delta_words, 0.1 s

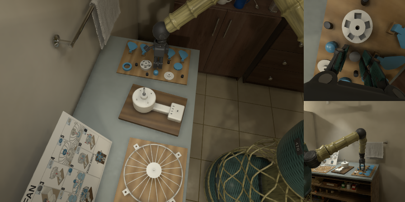R 72 905 789, 0 100 0, 9 0 100, 41. Base. Camera 939, 3 86 50, 100 -4 0

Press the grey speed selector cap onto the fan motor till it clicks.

R right 1 down 1 tipaway 0 B500500500
